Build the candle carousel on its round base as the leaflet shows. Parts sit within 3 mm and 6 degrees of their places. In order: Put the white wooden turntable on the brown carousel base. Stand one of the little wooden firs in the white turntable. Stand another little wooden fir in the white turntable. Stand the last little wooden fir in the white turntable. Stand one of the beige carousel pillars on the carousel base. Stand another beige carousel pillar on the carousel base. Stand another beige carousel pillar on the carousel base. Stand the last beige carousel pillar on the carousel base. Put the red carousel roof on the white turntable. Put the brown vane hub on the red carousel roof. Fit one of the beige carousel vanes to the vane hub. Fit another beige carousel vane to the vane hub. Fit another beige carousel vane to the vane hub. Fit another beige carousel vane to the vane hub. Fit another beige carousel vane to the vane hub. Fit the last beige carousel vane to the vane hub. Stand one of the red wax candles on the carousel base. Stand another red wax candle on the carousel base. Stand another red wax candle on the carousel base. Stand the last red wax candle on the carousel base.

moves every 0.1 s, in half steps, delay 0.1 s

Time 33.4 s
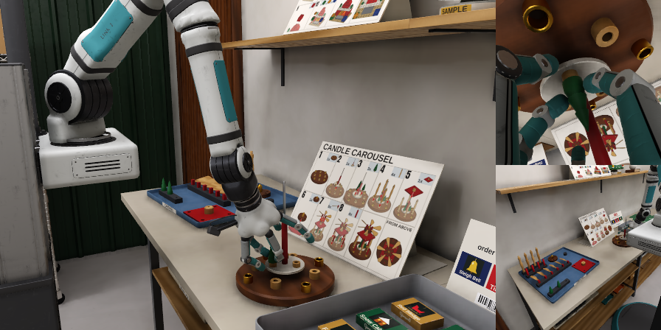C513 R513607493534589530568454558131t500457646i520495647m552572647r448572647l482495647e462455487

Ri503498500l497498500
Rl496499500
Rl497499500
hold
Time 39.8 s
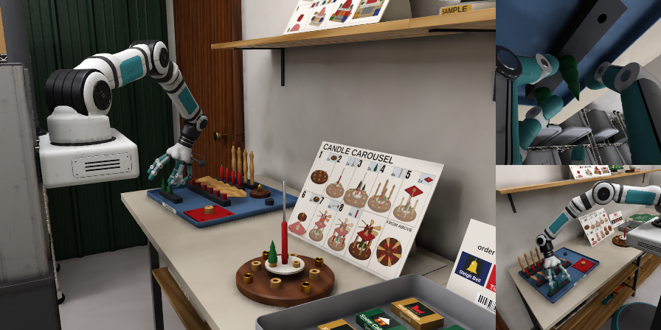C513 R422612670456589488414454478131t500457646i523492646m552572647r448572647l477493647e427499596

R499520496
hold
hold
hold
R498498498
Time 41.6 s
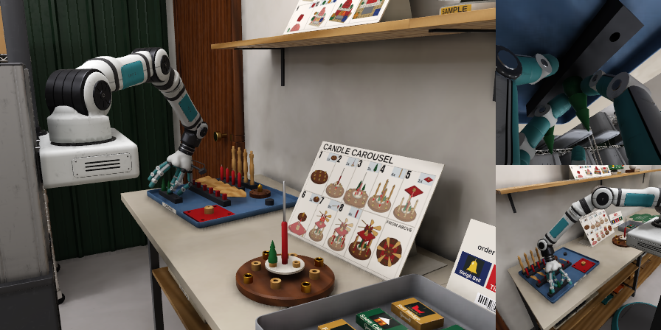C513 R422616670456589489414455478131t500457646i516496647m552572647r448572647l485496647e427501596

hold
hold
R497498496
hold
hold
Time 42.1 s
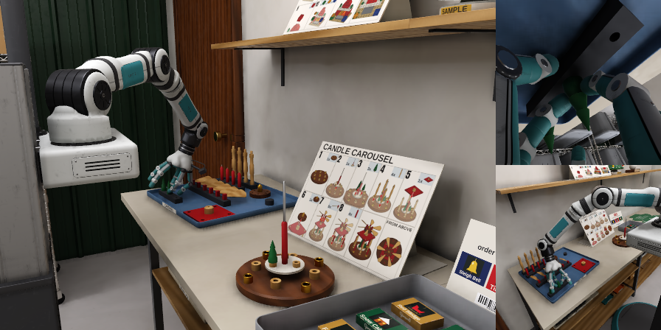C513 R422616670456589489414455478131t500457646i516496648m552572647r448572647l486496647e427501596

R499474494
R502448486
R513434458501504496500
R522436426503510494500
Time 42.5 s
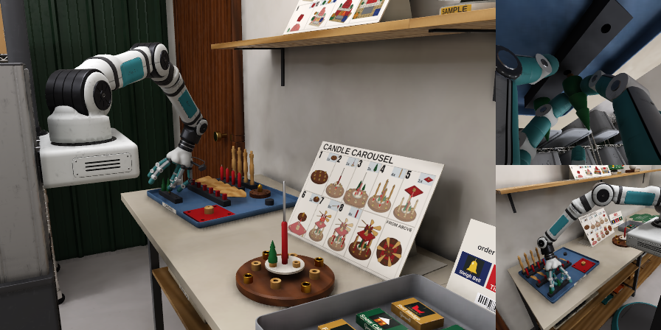C513 R423609668456589489413455479131t500457646i516496648m552572647r448572647l485496647e427490593

R530436407503512494500
R533438399501512494500
R534440394501514494500
R534442393501514494500
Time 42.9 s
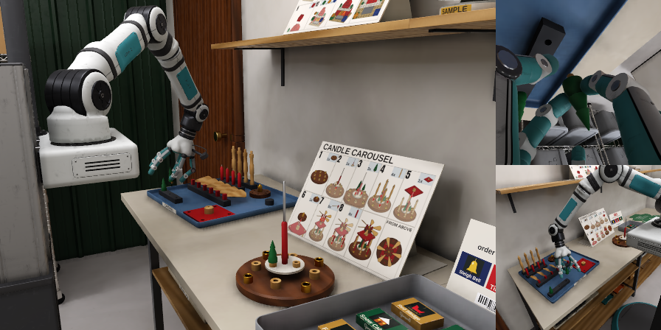C513 R430596648460592495409460486131t500457646i516496648m552572647r448572647l485496647e429465579

R534442393501512494500
R534442394501512494500
R534442394501514494500
R534440394503514494500
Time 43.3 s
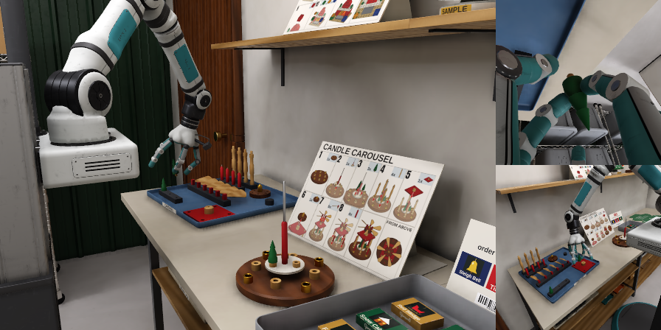C513 R437583625464593502407464495131t500457646i516496648m552572647r448572647l486496647e429447560

R536442394503512494500
R536442392501512494500
R538446394501514494500
R542450393501516496500
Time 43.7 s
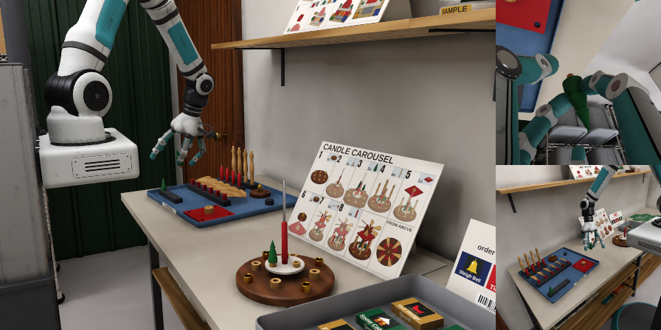C513 R445571602469595508405469504131t500457646i516496648m552572647r448572647l486496647e424435539

R548456393502516498500
R550460392500516498500
R554466394500516500500
R558470393500518500500
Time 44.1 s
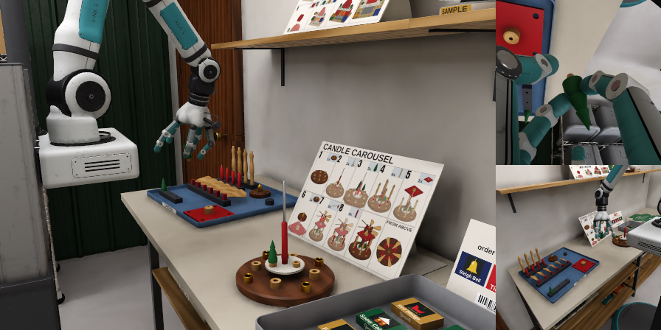C513 R456562579472595514406470516131t500457646i516496648m552572647r448572647l486496647e418430523

R565476394498518500500
R566480394498518502500
R568484394499520504500
R571488396498520502500
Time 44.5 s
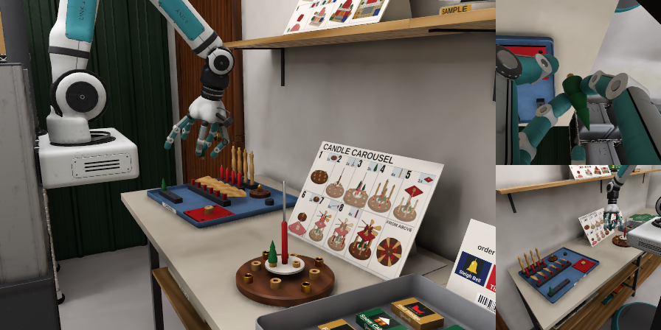C513 R469557556473595518409469529131t500457646i516496648m552572647r448572647l486496647e417429517

R573490395498518502500
R573488395499518504500
R570486394499520504500
R570488394499520504500
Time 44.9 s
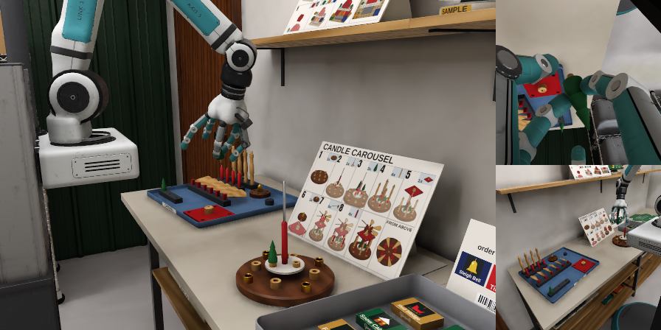C513 R484555534474594522416466542131t500457646i516496648m552572647r448572647l486496647e424431513

R570488394499520504500
R570488394497518504500
R571492396497518504500
R573496397499520504500
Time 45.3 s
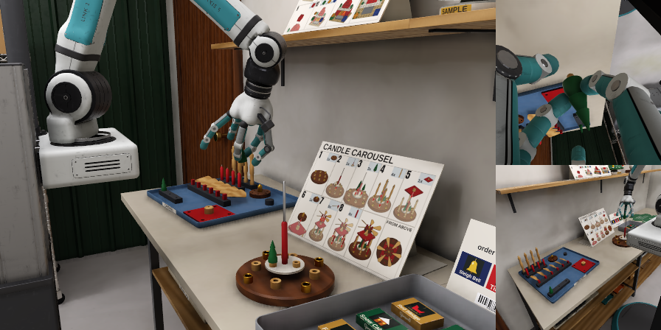C513 R499552511474593526424464554131t500457646i516496648m552572647r448572647l486496647e436435506

R573510399501522504500
R572528404501524506500
R569550414501524506500
R567568426501524504500
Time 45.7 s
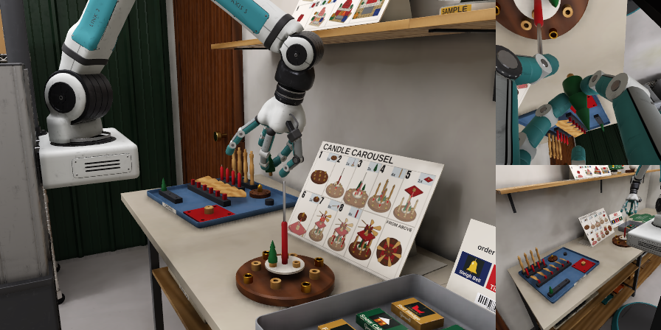C513 R515556490474592531436460566131t500457646i516496648m552572647r448572647l486496647e452445495

R560584439503524504500
R554594450503526504500
R551602461503524504500
R545602472503522504500
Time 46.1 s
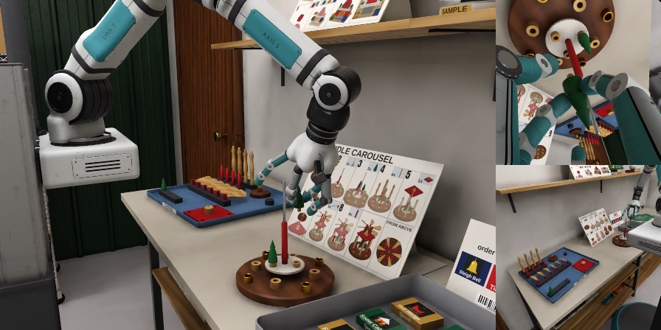C513 R528575478477590538451456575131t500457646i516496648m552572647r448572647l486496647e468462485

R516590512502518502500
R485574554500510500500
R469556571
R468546565
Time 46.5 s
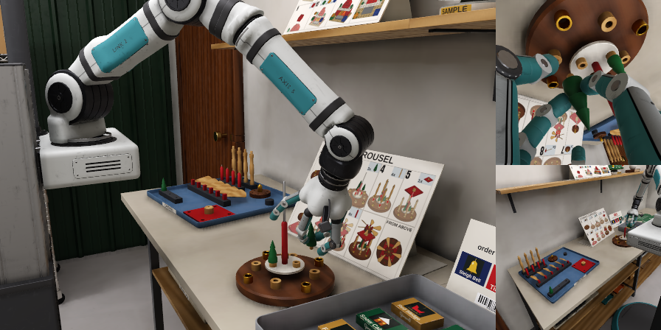C513 R530594483479589541460454579131t500457646i516496648m552572647r448572647l486496647e474469485

R474538548
R480534533
R488520518
hold
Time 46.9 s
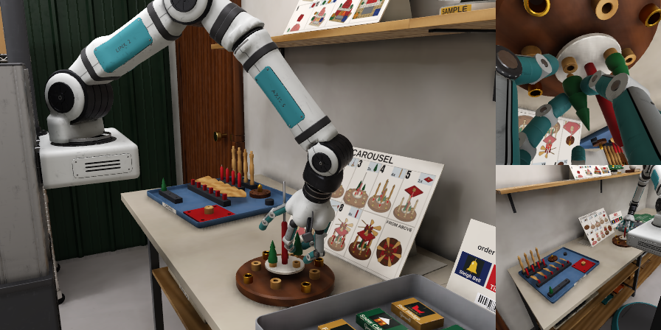C513 R526603492479589541460454579131t500457646i516496648m552572647r448572647l486496647e475470488

hold
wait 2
R498498502
hold
R499498506
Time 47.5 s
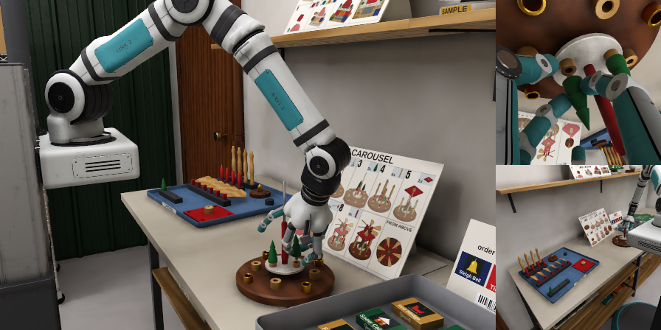C513 R526603492479589541460454579131t500457646i516496648m552572647r448572647l486496647e475470488

hold
hold
hold
R497502496503502504500
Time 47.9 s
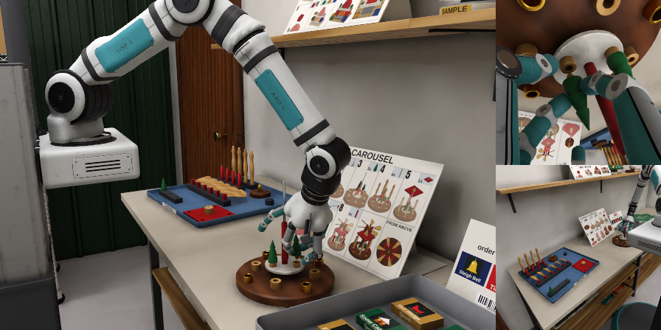C513 R526603493479589541460454579131t500457646i516496648m552572647r448572647l486496647e475470488

R497504492505502505500
R497506494504500503500
R498506500
R498508502
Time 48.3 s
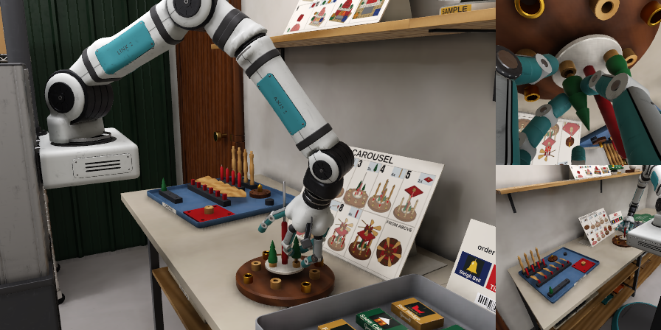C513 R526604492477587543462451578131t500457646i516496648m552572647r448572647l486496647e477473487

R498510500
R498510500
R498508500
R496504501
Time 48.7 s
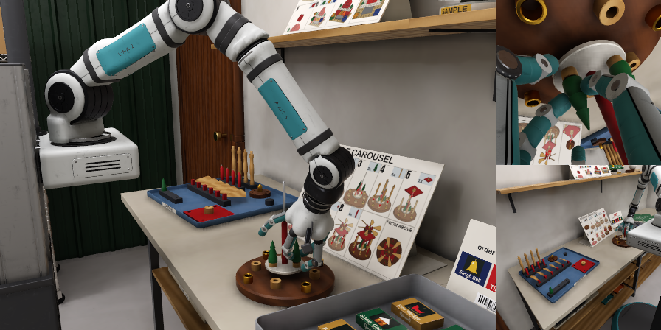C513 R526607492477587543462451578131t500457646i516496648m552572647r448572647l486496647e477475486

hold
hold
R498500502
Ri504499500l497499500
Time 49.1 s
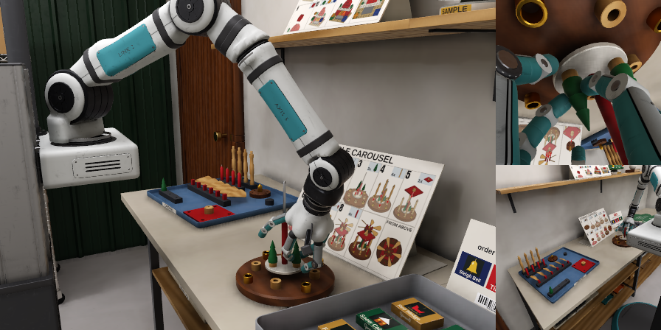C513 R526607492477587543462451578131t500457646i515496647m552572647r448572647l485496647e477475486

hold
Rl497499500
Ri503499500l497499500
Ri503498500l497498500
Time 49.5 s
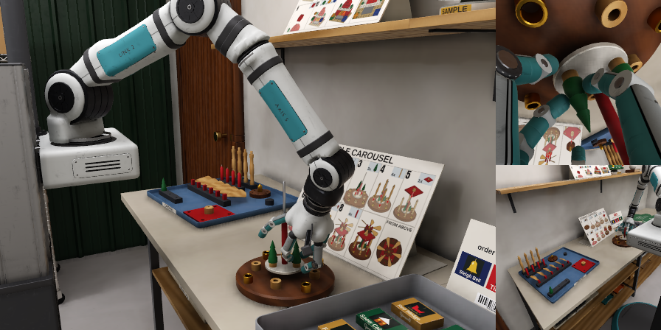C513 R526607492477587543462451578131t500457646i519495647m552572647r448572647l483496647e478475486

Ri503498500l497498500
Ri503498500l497498500
Rl497499500
Rl497499499
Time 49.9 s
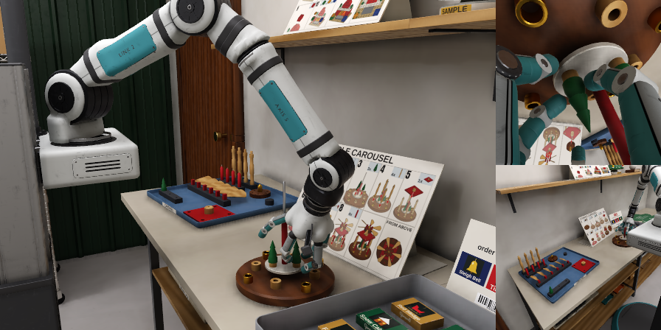C513 R526607492477587543462451578131t500457646i522493647m552572647r448572647l480494647e478475486

Rl498499500
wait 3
Ri500500499
R496498499
hold
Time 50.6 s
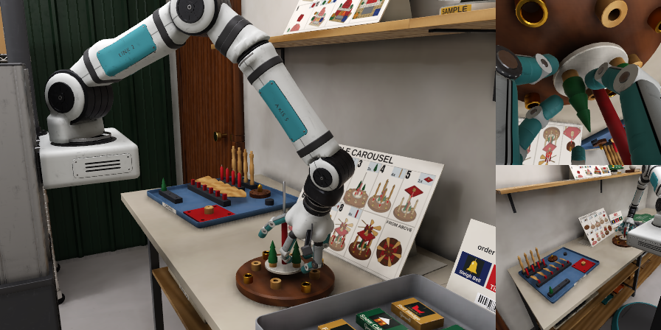C513 R526607492477587543462451578131t500457646i523493647m552572647r448572647l477493647e477475486

hold
R498498500
hold
R500494498
R505470489
R511446476
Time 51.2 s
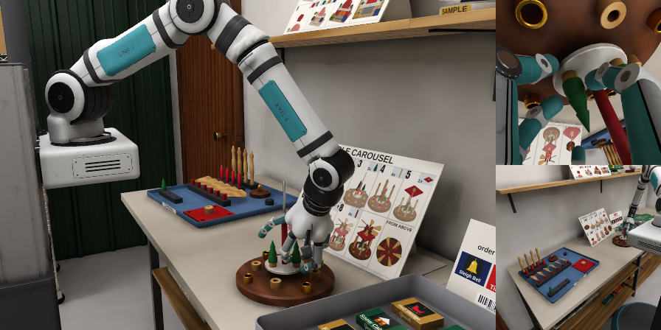C513 R526606492477587543462451578131t500457646i523493646m552572647r448572647l477493647e477474486

R524436450
R533434431
R521424435500496500500
R500414456498492498500
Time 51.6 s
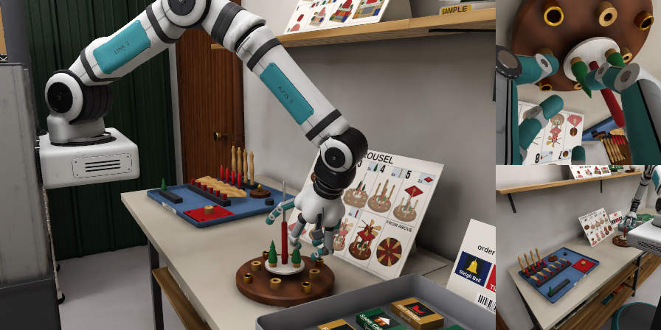C513 R531592480477587543461451578131t500457646i523493646m552572647r448572647l477493647e473471482

R467408496497488496500
R440406532497486496500
R430406548497484496500
R428408548498484498500
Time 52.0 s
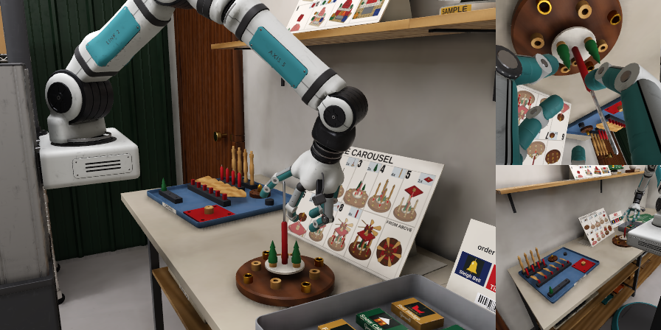C513 R523572480476589539453454575131t500457646i523493646m552572647r448572647l477492647e461453488

R428408548498484498500
R428408548498484498500
R428408550498484498500
R433414545500486498500
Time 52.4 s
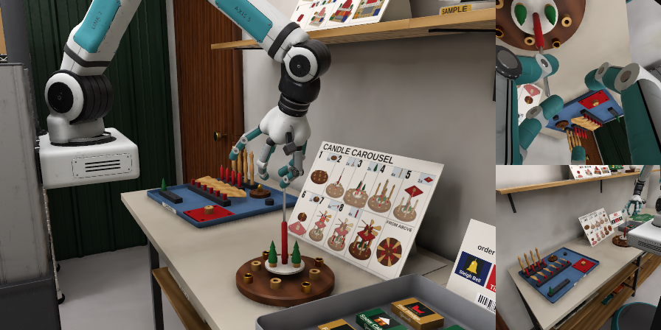C513 R508553491474590534443457570131t500457646i523493646m552572647r448572647l477492647e442438499

R457446528
R485482510500496502500
R500500500500498502500
hold
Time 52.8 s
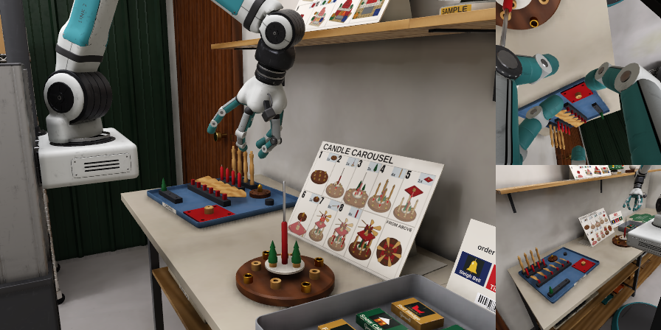C513 R501543496472591532439458567131t500457646i523493646m552572647r448572647l477492647e435435502

B500501500
B500507500
B500517500
B500530500
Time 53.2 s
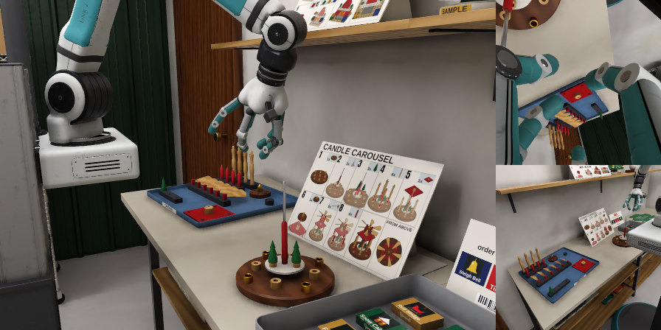C513 R501544497472590533439457567131t500457646i523493646m552572647r448572647l477492647e434435505

B499542500
B499551500
B500556499
B500560499
